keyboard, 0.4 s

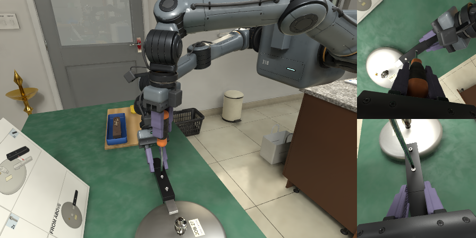R -63 444 539, 21 71 -67, -95 0 -31, 33. L -44 285 498, -5 100 -2, 50 4 87, 30. Base. Camera 499, 0 45 89, 100 0 0

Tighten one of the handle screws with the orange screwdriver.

R> x32 L> a1 f1 s1 i3 q47 j1 x29
